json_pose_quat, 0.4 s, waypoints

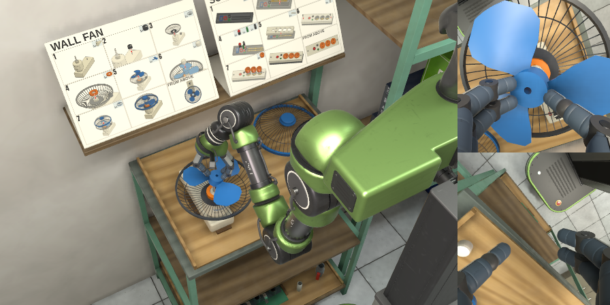R 263 -200 998, 1 22 -98, -85 52 11, 52, tips 0 -35 146, 12 34 147, -12 34 147. L 482 272 1099, -6 0 -100, 50 86 -3, 28, tips 0 19 145, 12 -27 146, -12 -25 146. Base. Camera -407 675 2354, 57 -29 -77, -47 -88 -1
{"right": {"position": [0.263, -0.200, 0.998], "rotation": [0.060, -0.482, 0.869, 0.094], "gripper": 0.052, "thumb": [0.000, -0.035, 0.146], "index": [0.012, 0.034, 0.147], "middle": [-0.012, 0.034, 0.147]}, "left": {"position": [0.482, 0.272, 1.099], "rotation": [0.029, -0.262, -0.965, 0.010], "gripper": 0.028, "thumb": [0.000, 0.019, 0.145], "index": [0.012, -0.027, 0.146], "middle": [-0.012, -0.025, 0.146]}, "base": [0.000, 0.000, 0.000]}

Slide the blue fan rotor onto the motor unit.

{"left": {"position": [0.485, 0.275, 1.102], "rotation": [0.037, -0.263, -0.962, 0.056], "gripper": 0.013, "thumb": [0.000, 0.011, 0.143], "index": [0.012, -0.017, 0.143], "middle": [-0.012, -0.019, 0.145]}}
